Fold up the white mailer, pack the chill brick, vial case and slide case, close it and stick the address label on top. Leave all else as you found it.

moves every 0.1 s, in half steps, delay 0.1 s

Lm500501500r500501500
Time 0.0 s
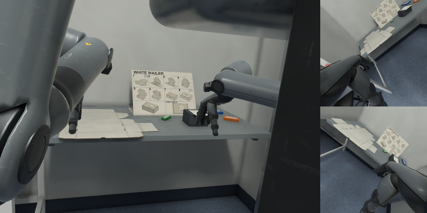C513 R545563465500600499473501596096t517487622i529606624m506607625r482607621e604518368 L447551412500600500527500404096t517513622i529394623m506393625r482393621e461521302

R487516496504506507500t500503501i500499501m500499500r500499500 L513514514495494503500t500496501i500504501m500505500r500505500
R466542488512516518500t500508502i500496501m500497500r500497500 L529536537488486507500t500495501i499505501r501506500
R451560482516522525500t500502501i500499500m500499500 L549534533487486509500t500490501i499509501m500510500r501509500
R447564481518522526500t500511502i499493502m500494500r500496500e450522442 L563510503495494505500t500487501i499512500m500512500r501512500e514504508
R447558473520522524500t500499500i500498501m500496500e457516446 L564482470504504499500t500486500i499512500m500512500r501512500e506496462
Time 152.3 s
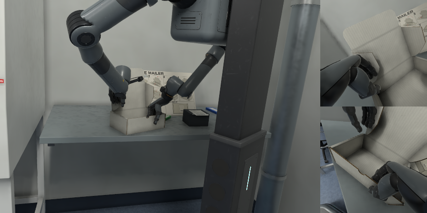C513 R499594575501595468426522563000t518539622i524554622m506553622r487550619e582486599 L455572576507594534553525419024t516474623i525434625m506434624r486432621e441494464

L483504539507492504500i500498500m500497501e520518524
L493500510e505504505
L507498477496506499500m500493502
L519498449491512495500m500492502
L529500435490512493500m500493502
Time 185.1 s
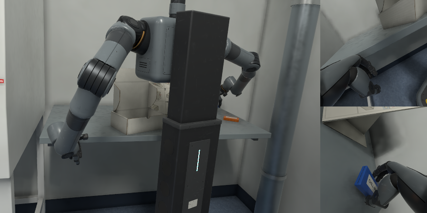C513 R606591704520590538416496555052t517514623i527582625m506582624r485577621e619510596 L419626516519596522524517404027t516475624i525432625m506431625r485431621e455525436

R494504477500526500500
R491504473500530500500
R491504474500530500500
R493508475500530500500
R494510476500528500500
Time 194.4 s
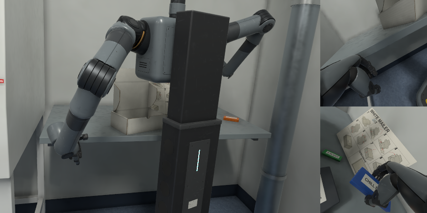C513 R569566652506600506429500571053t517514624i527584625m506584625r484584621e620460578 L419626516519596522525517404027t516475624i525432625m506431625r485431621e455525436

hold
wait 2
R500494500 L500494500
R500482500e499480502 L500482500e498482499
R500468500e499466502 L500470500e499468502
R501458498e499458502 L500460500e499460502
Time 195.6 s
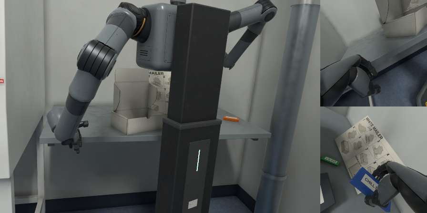C513 R569551652506600506429500571053t517514624i527584625m506584625r484584621e619444577 L419610516519596522525517405027t516475624i525432625m506431625r485431621e455508435

R500456500e499458502 L501458498e500458500
R500456500e500458500 L501456498e500458500
R500458500e500458500 L498458499e500458500
R498460499e499460502 L500460500e499460502
R500458500e500458500 L500460500e500460500
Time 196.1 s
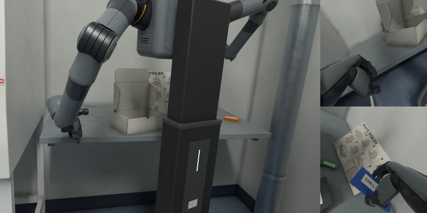C513 R569539652506600506429500571053t517514624i527584625m506584625r484584621e619433577 L419599516519596522524517404027t516475624i525432625m506431625r485431621e455497435

R500458500e500458500 L500460500e500460500
R501458498e500460500 L500460500e500460500
R500458500e500460500 L500460500e499460502
R500464500e501464504 L500466500e501464502
R500476500e502474507 L500476500e501474504
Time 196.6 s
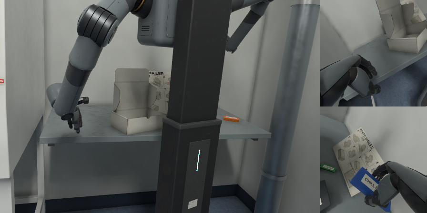C513 R569528652506600506429500571053t517514624i527584625m506584625r484584621e619422577 L419588516519596522524517404027t516475624i525432625m506431625r485431621e455486435

Re503488505 Le501488504
hold
hold
hold
hold
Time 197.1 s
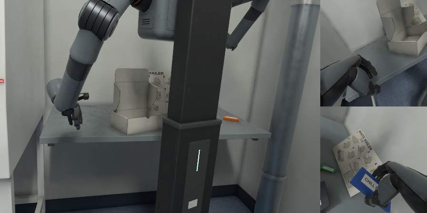C513 R569527652506600506429500571053t517514624i527584625m506584625r484584621e620420578 L419586516519596522524517404027t516475624i525432625m506431625r485431621e455485436

B497500504
B486500517
B470499535
R500494492 L505498491 B456498547
B449498550
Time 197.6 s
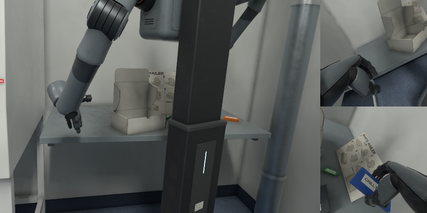C513 R559527649506600506422501563053t517514624i527584625m506584625r484584621e619420580 L426586497517596523535516408027t516475624i525432625m506431625r485431621e471485420

L507496490 B450499549
B458499542
B471500529
Rt501517498i500491500r499498501 B488501512
R492506512 L490502512
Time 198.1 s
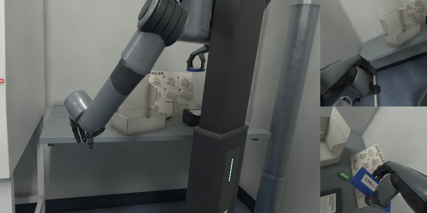C513 R556526636504600508414499551053t517514624i527584625m506584625r484584621e622420578 L444585467513596526547517413027t516475624i525432625m506431625r485431621e498485399

hold
R496498501
hold
hold
hold
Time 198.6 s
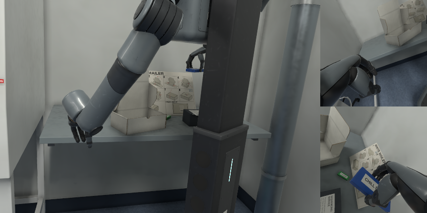C513 R555526637505600508414500552053t517514624i527584625m506584625r484584622e622420578 L442586469514596526547517413027t516475624i525432625m506431625r485431621e496485400

Rt500517497i500491499r499499500
hold
hold
R481538493501502496500 B500500500
R463576485501506490500
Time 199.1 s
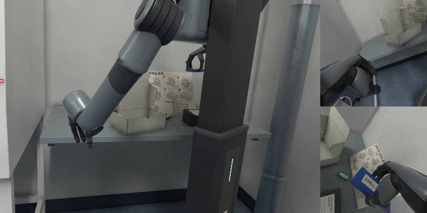C513 R553529637506600508415501552053t516514623i527584625m506584625r484584622e621421580 L442586469514596526547517413027t516475624i525432625m506431625r485431621e496485400

R450594486501506488500
R449596488501506490500
R450592486500506494500
R454590481497506497500t502517498i500492500r499499500
R458588472495506505500e438562566
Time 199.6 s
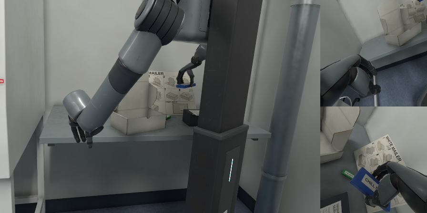C513 R540555634514599506418508557053t516514624i527584625m506584625r484584622e605434605 L442586469514596526547517413027t516475624i525432625m506431625r485431621e497485400

R459584461492506512500
R463572446490506520500i500491499r499499500
R463556431491506524500
R463536417492506523500
R460518408495506517500
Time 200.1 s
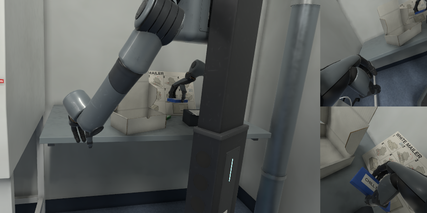C513 R529573618496600498421498561053t517514624i527584624m506584625r484584622e597451613 L442586469514596526547517413027t516475624i525432625m506431625r485431621e497485400

R454508404500506508500e471542513
R450506405504508501500i500491500r499499500e458550515
R445504410505508495500t502517498i500491500r499499500e448558514
R441506413507508491500i500491500r499499500e437568511
R433506421508508488500i500491500r499499500e422576505
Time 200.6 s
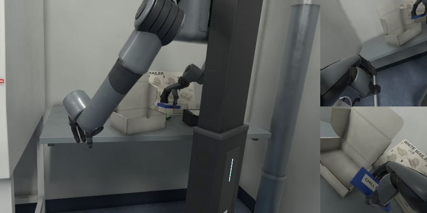C513 R514575593496600502425495566053t517514624i527584625m506584625r484584622e585466617 L442586469514596526547517413027t516475624i525432625m506431625r485431621e496485400

R426506425508510486500i500491499r499499500e411580498
R414504436508512488500i500491499r499499500e403576489
R406504451505512489500i500491499r499499500e401566482
R399502469504514493500i500491500r499499500e407550478
R402506487501514496500i500491500r499499500e420538475
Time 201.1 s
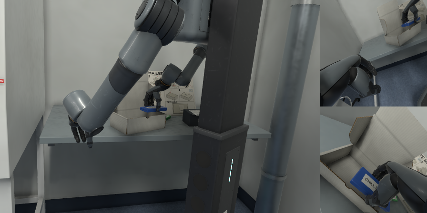C513 R491577579507600507433500574053t517514624i527584625m506584625r484584622e560485614 L442586469514596526547517413027t516475624i525432625m506431625r485431621e497485400

R420530498500512500500i501491500r499499500e439536472
R445562503499508502500i501491499r499499500e455540469
R472586503i501491499r499499500e472544465
R493594502i501491499r499499500e484542462
R502576501499500502500i501491500r499499500e492532471
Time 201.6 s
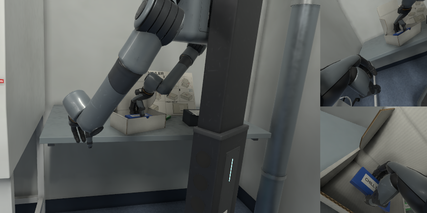C513 R478594579508600506438500579053t517514624i527584624m506584625r484584622e548496605 L442586469514596526547517413027t516475624i525432625m506431625r485431621e497485400

R504548501i501491500r499499500
R502522501i501491500r499499500
Ri501491499r499499500
Ri501491499r499499500
R502500501i501491499r499499500
Ri501491500r499499500
Ri501491500r499499500
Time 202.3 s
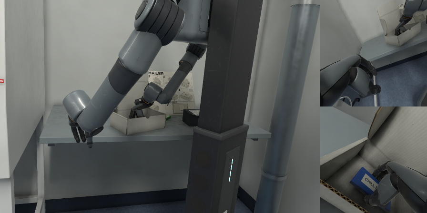C513 R478600579507600506438500578053t517514624i527584625m506584625r484584622e547499602 L442586469514596526547517413027t516475624i525432625m506431625r485431621e496485400

Ri501491500r499499500
Ri501491500r499499500
Rt501508499i500496500m500496499r499499500
Rt499500500i500500499m500499500r500499500
Rt500499500i500501500m500501500r500501500
Rt500499500i500502500m500502500r500502500
Rt500499500i500502500m500503500r500503500
Rt500498500i500502500
Rt500493500i500505500m500505500r500505500
Rt500491500i501505500m500505500r499506500
Ri500503500m500503500r500503499
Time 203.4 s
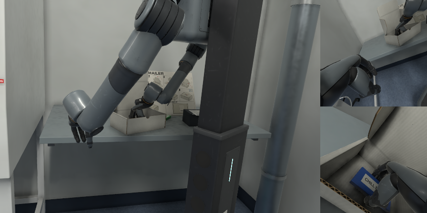C513 R478600579507600506438500578064t517508624i527589625m506589625r484589622e547499602 L442586469514596526547517413027t516475624i525432625m506431625r485431621e497485400

hold
R500476500
R500432500
R500400500e513454541
R500390500e511446543
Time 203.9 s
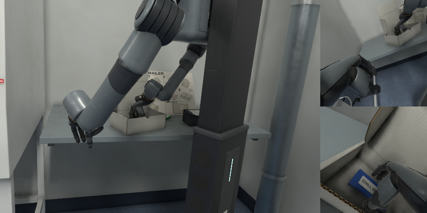C513 R478591579507600506438500578072t517503624i528591624m506591625r483591621e550493607 L442586469514596526547517413027t516475624i525432625m506431625r485431621e497485400

R523414498496506505500e530460533
R564458493490516512500e565482520
R596494498489522518500e590490513
R606504515490520520500e599480509
R602504535493516517500e599464511
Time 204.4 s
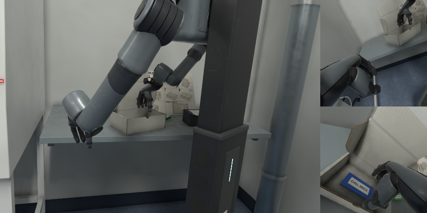C513 R492577578497600500447499585072t517503624i528591624m506591625r483591621e567486613 L442586469514596526547517413027t516475624i525432625m506431625r485431621e496485400

R596504550494512513500e591452509
R585502561497512512500e581446506
R579502568498510508500e572442504
R575502571499510504500e562442501
R575500573498510501500e552440498
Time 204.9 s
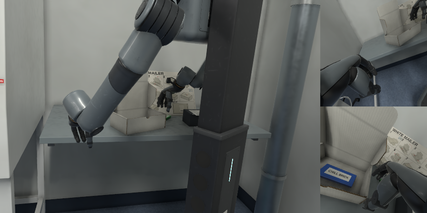C513 R516577593486599497457496590072t517503624i528591624m506591625r483591621e588472614 L442586469514596526547517413027t516475624i525432625m506431625r485431621e496485400

R572498575499512498500e545442496
R569498578497512495500e540446492
R568498577496512493500e534450491
R569498578497514489500e527450493
R570498576497516487500e518454495
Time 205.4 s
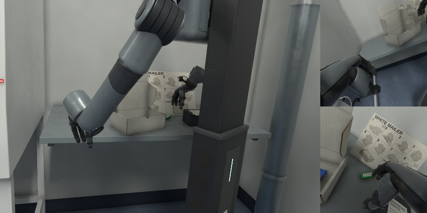C513 R535576613489599496467500594072t517503624i528591624m506591625r483591621e598457612 L442586469514596526547517413027t516475624i525432625m506431625r485431621e497485400

R571500574496516484500
R572500570495518482500
R577500567495520480500
R580502564498520479500
R581504558499520481500
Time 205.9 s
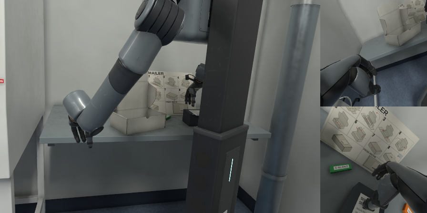C513 R556576632504600493484508598072t517503624i528591624m506591625r483591621e602449610 L442586469514596526547517413027t516475624i525432625m506431625r485431621e497485400

R587506552499522481500
R591510546500522484500
R592512541502520486500
R595512537504520487500
R597514532505520489500e500504500
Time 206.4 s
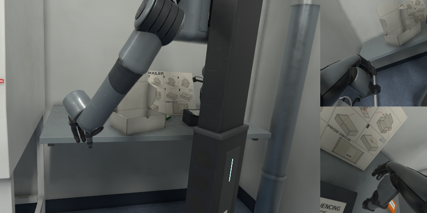C513 R581579644517598490505509599072t517503624i528591624m506591625r483591621e604447609 L442586469514596526547517413027t516475624i525432625m506431625r485431621e497485400

R596514529505520491500
R596516527506518493500
R599518524507518496500
R600518522507518498500
R600516522507518498500
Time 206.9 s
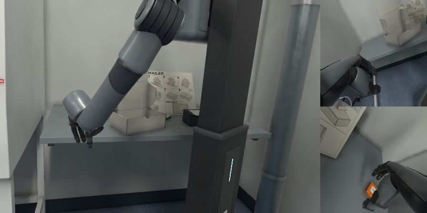C513 R608583652521597492523503597072t517503624i528591624m506591625r483591621e605451608 L442586469514596526547517413027t516475624i525432625m506431625r485431621e496485400

R577512515505512497500
R538506506502506499500
hold
hold
hold
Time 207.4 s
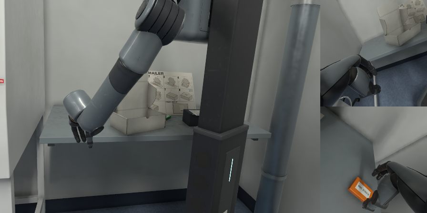C513 R621585654521597493531500595072t517503624i528591624m506591625r483591621e606454607 L442586469514596526547517413027t516475624i525432625m506431625r485431621e496485400

hold
R502536501e498540499
R501570502e500574492
R500576500e502578484
R502556501e500560485
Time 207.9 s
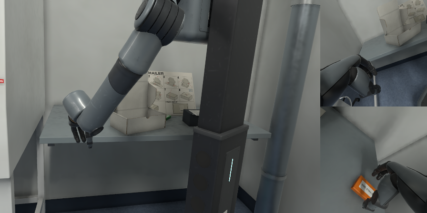C513 R621594655521597493531500595072t517503624i528591624m506591625r483591621e606465606 L442586469514596526547517413027t516475624i525432625m506431625r485431621e497485400

R500530500e501534490
Re501512496
R499502498
Rt500502500i500496500m500497500r500497500
Ri500498500m500499500
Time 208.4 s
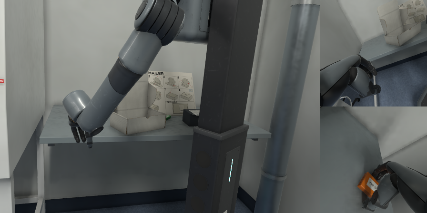C513 R621600655522597493531500595072t517503624i528591624m506591625r483591621e606470605 L442586469514596526547517413027t516475624i525432625m506431625r485431621e497485400

Rt500507501i500495501m500498500
Rt500513500i499491501m500496500
Rt500516499i499489500m500495499
hold
Rt500494500i500501500m500498500r500497500
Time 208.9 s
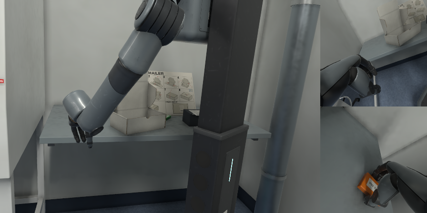C513 R621600655522597494531500595050t517517624i527582625m506585624r484588621e606469605 L442586469514596526547517413027t516475624i525432625m506431625r485431621e496485400

Rt500491500i500502500r500496500
Rt500490500
Rt500496500i500502500
Rt500503500i500498500m500497500r500497500
Rt500504500i500499500m500499500r500496500
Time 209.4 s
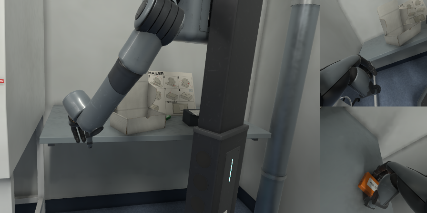C513 R621600654521597493531500595059t517508624i527583625m506584624r484584621e606469605 L442586469514596526547517413027t516475624i525432625m506431625r485431621e496485400

Rt500508500i500496500m500498500
Rt501513499i499492500m500497500
Rt501512499m500496500r500496500
Rt501512498i499491499m500495499r501494500
Rt500512498i499490499m500495499
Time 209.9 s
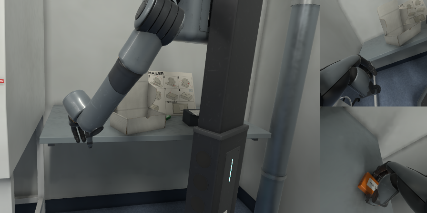C513 R621600655522597494531500595046t517518624i527580625m506581625r485579621e606469605 L442586469514596526547517413027t516475624i525432625m506431625r485431621e497485400

Rt500513498i499488499m500493499r500498500
Rt501514498
hold
R501496498m500495499
R501464498
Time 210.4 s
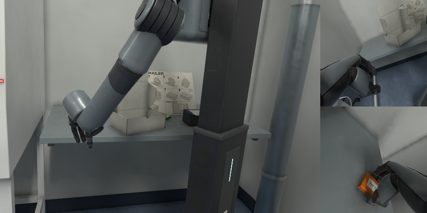C513 R621600655522597493531500595045t517517624i526579625m506579625r485577621e606469605 L442586469514596526547517413027t516475624i525432625m506431625r485431621e497485400

R499432502
R499444502
R498478499
hold
hold
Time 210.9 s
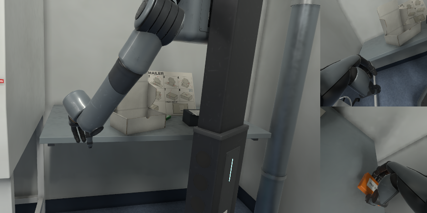C513 R620590654522597493530500595045t517517624i526578625m506579625r485577621e609459605 L442586469514596526547517413027t516475624i525432625m506431625r485431621e497485400

hold
hold
R463476498496486499500
R424452497492474498500
R405446492494470500500
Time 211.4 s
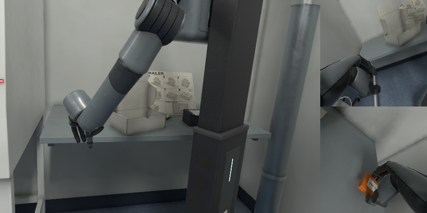C513 R616587654522597493524502597045t517517624i526578625m506579625r485577621e608454606 L442586469513596526547517413027t516475624i525432625m506431625r485431621e496485400

R403454483498470501500
R403462475503470503500
R405468469507474506500
R407474461510476509500
R407480455512476510500
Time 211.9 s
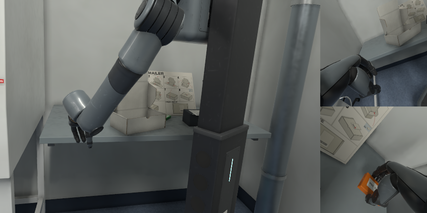C513 R589576649521598500498500600045t517517624i526578625m506579625r485577621e609446605 L442586469514596526547517413027t516475624i525432625m506431625r485431621e497485400

R409486447516478509500
R408490443518478509500
R411494441518480509500
R413496440521482508500
R416498437521482508500
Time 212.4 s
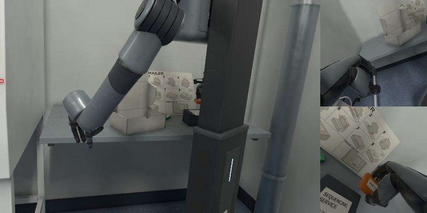C513 R565573635512597519479483596045t517517624i526578625m506579625r485577621e608454606 L442586469514596526547517413027t516475624i525432625m506431625r485431621e497485400

R415498434519482507500
R417500433517484505500e476568506
R418500431518484503500e468574503
R418500429516484500500e468576497
R421502428515484500500e465578492
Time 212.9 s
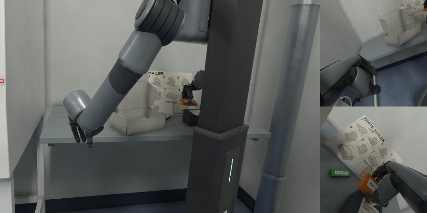C513 R541572618504593538465466587045t517517624i526578625m506579625r485577621e601473607 L442586469514596526547517413027t516475624i525432625m506431625r485431621e496485400

R423502428511486497500e459576491
R423502428508486494500e454572487
R423500428505486491500e450566486
R421500428499488489500e444560484
R420500430492488485500e440554485
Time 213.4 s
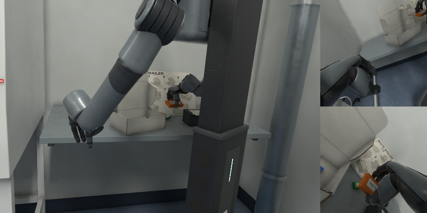C513 R520572599503589545452462579045t517517624i526578625m506579625r485577621e588492603 L442586469514596526547517413027t516475624i525432625m506431625r485431621e497485400

R417498433486488482500e437546486
R413500440479490479500e433540487
R408502449474492480500e430530489
R403508460471492486500e430524491
R400514472472492490500e432518491
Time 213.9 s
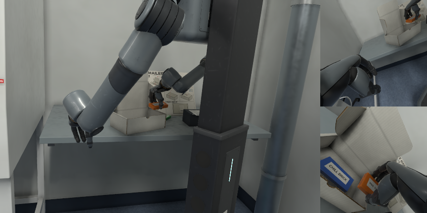C513 R497573583516594530440485579045t517517624i526578625m506579625r485577621e570502600 L442586469514596526547517413027t516475624i525432625m506431625r485431621e497485400

R407528482476494495500e437516486
R422544488481496501500e447516483
R454572495487498501500e463520477
R484590500e477522473
R502578501499500502500e488518476
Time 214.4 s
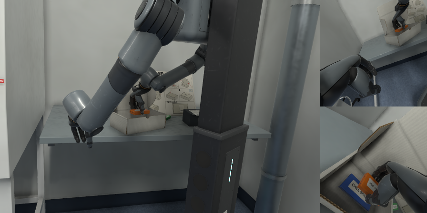C513 R478584579518597514437500578045t517517624i526578625m506579625r485577621e558506596 L442586469514596526547517413027t516475624i525432625m506431625r485431621e497485400

R504548501
R504522501
hold
hold
hold
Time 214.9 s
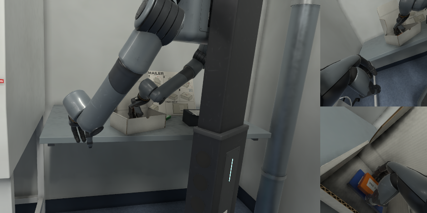C513 R478595579518597514437500578045t517517624i526578625m506579625r485577621e556509593 L442586469514596526547517413027t516475624i525432625m506431625r485431621e496485400

hold
R500502500t502511498i500493499m500497499
Rt500504500i500498500m500499500
Rt500499500i500501500m500501500r500501500
Rt500499500i500501500m500501500r500502500
Rt500499500i500502500m500502500r500503500
Rt500498500i500502500m500503500r500503500
Ri500502500
Rt500498500m500501500
Rt500496500i500502500m500501500r500503500
Rt500493500i500505500m500504500r499506500
hold
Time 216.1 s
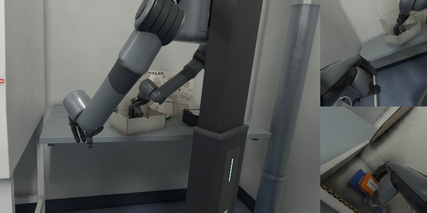C513 R478596579517597514437500578057t516510624i527584625m506584625r484584621e556509592 L442586469514596526547517413027t516475624i525432625m506431625r485431621e496485400

hold
R500492500
R500462500
R502428501
R502412501e513478529
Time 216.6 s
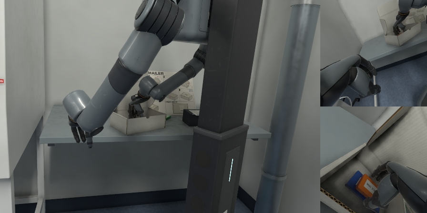C513 R478588579517597514437500578063t516507624i527587625m506587625r484587621e559507595 L442586469514596526547517413027t516475624i525432625m506431625r485431621e496485400

R506414500502500501500t500501500i500499500m500499500r500499500e511476528
R540442491510492503500t500504500e531480523
R578474482515484504500t500501500e557482518
R598496492519482514500t500503500m500499500r500499500e578476518
R601506510518484524500t501507500i500497500m500497500r500499500e588466521
